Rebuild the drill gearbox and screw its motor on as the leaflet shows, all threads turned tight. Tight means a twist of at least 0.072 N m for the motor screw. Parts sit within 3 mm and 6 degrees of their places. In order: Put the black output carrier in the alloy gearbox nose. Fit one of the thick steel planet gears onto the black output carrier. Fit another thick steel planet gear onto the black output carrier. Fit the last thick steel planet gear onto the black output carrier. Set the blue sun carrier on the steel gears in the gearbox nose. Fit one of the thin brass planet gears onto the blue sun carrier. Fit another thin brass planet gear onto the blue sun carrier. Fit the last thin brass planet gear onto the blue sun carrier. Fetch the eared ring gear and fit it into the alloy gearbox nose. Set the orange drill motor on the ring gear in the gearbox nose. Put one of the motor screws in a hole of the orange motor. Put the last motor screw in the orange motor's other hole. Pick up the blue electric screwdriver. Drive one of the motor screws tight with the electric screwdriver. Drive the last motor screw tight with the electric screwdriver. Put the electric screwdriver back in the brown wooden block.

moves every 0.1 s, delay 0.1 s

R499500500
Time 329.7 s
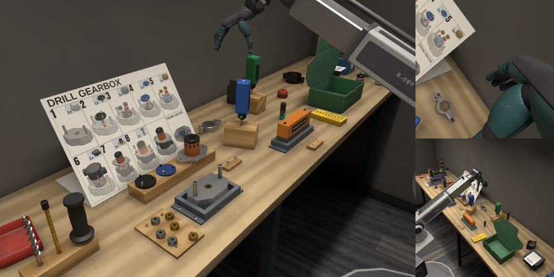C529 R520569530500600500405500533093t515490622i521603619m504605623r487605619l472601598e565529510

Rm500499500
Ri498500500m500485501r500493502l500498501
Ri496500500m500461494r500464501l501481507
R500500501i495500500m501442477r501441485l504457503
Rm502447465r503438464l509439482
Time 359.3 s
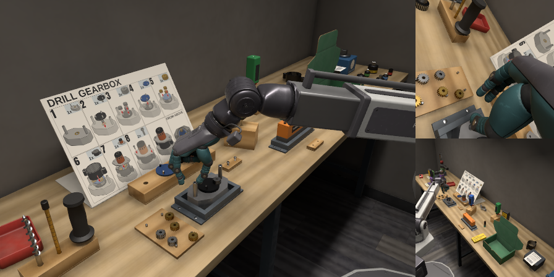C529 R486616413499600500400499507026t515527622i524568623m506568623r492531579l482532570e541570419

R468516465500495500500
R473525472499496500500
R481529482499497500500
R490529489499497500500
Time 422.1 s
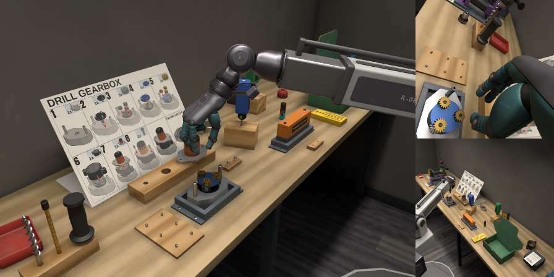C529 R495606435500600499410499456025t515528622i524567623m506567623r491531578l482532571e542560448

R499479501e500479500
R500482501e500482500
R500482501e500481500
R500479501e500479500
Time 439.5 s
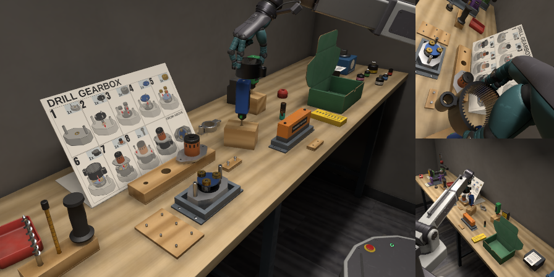C529 R525570488501600500410500457069t515504623i524588623m506588623r492529564l483531556e572526499

Rt503536493 B518553500
B516548500
B515542499
B513536499
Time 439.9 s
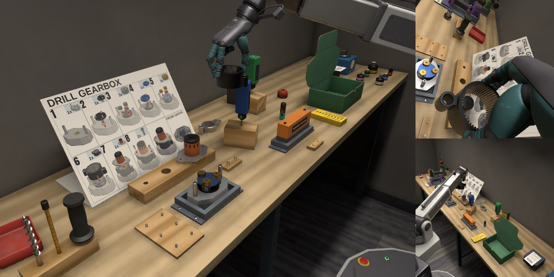C529 R512570472501600500410501457069t515504623i524588623m506588623r492529564l483531556e561526485

B510530500
B508523500
B506515500
B503508500
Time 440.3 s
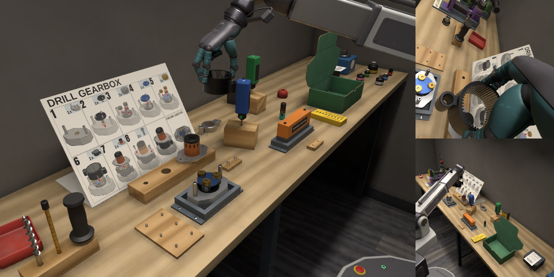C529 R504570463501600500410501457069t515504623i524588623m506588623r492529564l483531556e552526475

hold
hold
hold
hold
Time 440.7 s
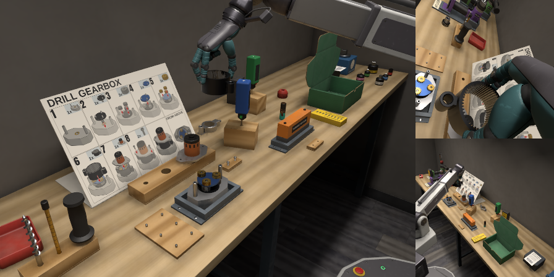C529 R504570462501600500410500457069t515504623i524588623m506588623r492529564l483531556e551526473

R499500496500504500500
R498501492500508500500
R498507488499513500500t504536493m499484498
R498513488499516500500
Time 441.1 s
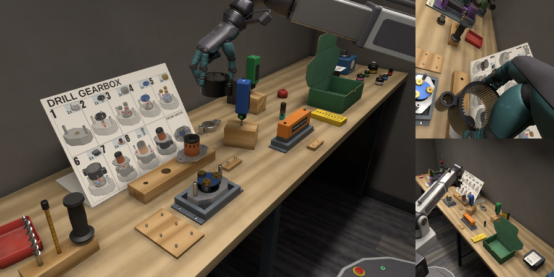C529 R503572459501600499405500468069t515504623i524588623m506588623r492529564l483531556e552528468

R498516487500518500500
R498516487500518500500
R498516488500518500500
R498517488500519500500
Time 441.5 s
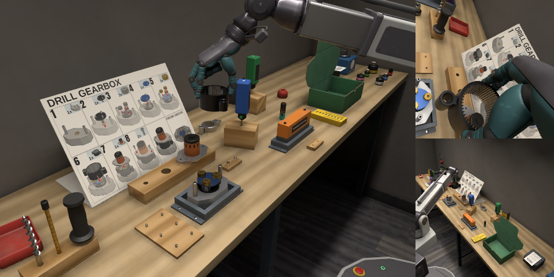C529 R502579453501600499400501491069t516504623i524588623m505587623r492529564l483531556e553533460

R498517488499519501500
R498516489499518501500
R498517489500518500500t501536493m501485498
R497517488500518500500
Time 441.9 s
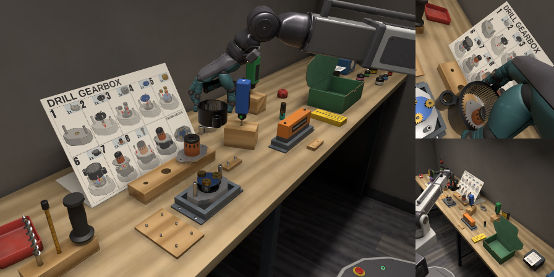C529 R501587448500600498402500519069t516504623i524588623m505587623r492529564l483531556e554539449

R498516488499518500500
R498517488499519500500
R498517489500519500500
R498517489500518499500
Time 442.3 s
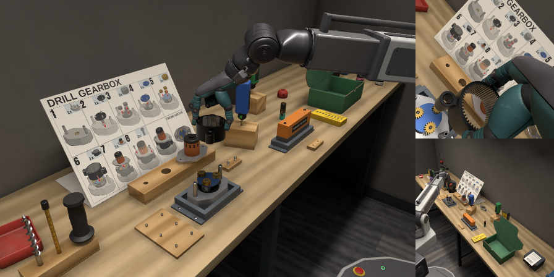C529 R500595442499600498411500545069t515504623i524588623m506588623r492529564l483531556e552546438

R498517489499518500500
R498517488499519500500
R498517489499519500500
R497517489500518500500
